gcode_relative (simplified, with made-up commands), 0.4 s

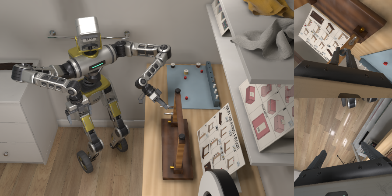R 376 -275 272, 0 0 -100, 0 100 0, 110. L 542 203 189, 73 34 -59, -66 56 -50, 20. Base. Camera 1466 -664 1437, -58 45 -68, 62 79 0

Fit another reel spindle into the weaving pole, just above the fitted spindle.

T2 G91 G1 X4.6 Y5.0 Z-0.2 A0.0 B0.0 C0.0 S1.4
